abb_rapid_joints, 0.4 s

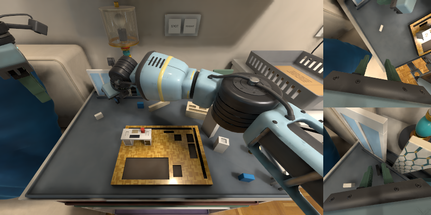R joints 124 -11 -93 57 -103 50 25, 637 210 56, 43 48 -76, 74 -67 0, 25. L joints -28 121 85 105 -70 105 5, 473 323 196, 1 -1 -100, -68 -74 0, 45. Torso joints 316. Base. Head 0 45. Camera 223 0 389, 71 0 -71, 0 -100 0
T_ROB_R: MoveAbsJ [124.5,-10.6,-93.4,56.7,-102.9,50.3,25.3], vmax, fine, tool0;
T_ROB_R: g_MoveTo 25.5;
T_ROB_L: MoveAbsJ [-28.1,120.8,85.3,104.8,-70.4,104.6,5.0], vmax, fine, tool0;
T_ROB_L: g_MoveTo 45.5;
Set_torso [316.5];
Set_base [0.0,0.0,0.0];
Set_head [0.0,45.1];

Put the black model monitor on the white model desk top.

T_ROB_R: MoveAbsJ [122.1,-10.6,-94.2,56.2,-103.4,48.3,23.3], vmax, fine, tool0;
